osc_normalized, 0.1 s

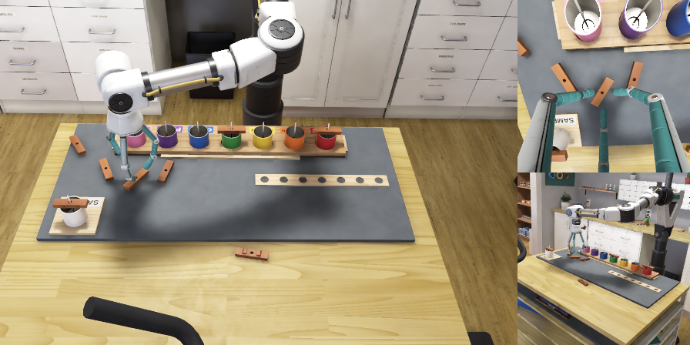R -161 -719 923, -1 0 -100, 96 -29 -1, 42, tips 0 -27 200, 24 14 200, -24 14 199. Base. Camera 334 -1473 1818, -15 67 -72, 97 26 3

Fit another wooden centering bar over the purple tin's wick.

[-0.001, -0.001, -0.046, 0.000, 0.000, 0.000, 0.52, 0.000, 0.000, 0.000, 0.000, 0.000, 0.000, 0.000, 0.000, 0.000, 0.000, 0.000, 0.000]
